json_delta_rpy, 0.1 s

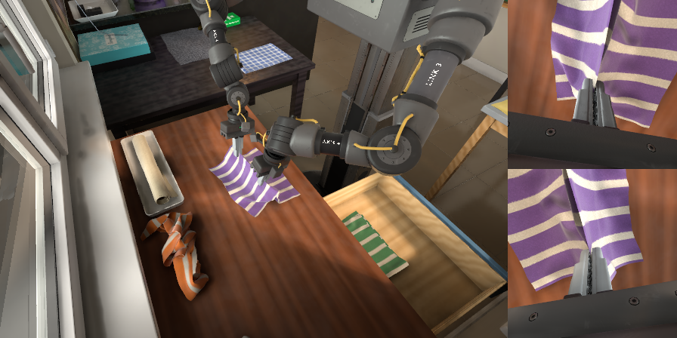R 483 -37 880, 19 25 -95, 98 2 20, 2. L 476 117 879, 20 -17 -97, -98 -2 -20, 2. Camera 783 602 1606, -32 -57 -76, -86 51 -1

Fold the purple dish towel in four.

{"right": {"position": {"x": 2.9, "y": -0.2, "z": 7.9}, "rotation": {"roll": 0.0, "pitch": -1.6, "yaw": -0.2}, "grip": 0.00}, "left": {"position": {"x": 3.2, "y": 0.6, "z": 7.6}, "rotation": {"roll": 0.1, "pitch": -1.5, "yaw": 0.0}, "grip": 0.00}}
